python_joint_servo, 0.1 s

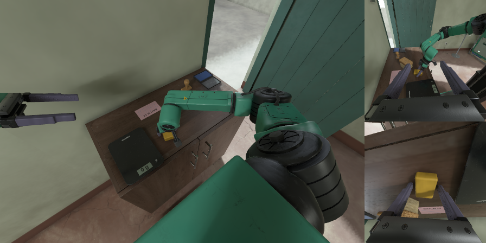R joints 41 58 -62 104 -137 70 -118, 451 -215 819, 36 -10 -93, 27 96 0, 67. L joints 57 30 -30 81 121 -93 134, 484 27 1130, -27 -91 -30, -95 22 20, 80. Torso joints 793. Camera 112 -45 1415, 47 -36 -81, -61 -80 0
right.servo_j([0.708, 1.013, -1.074, 1.817, -2.389, 1.227, -2.056])
right.gripper.move(0.067)
left.servo_j([0.997, 0.531, -0.516, 1.422, 2.115, -1.625, 2.333])
left.gripper.move(0.080)
torso.move(0.793)

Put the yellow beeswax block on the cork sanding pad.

right.gripper.move(0.044)
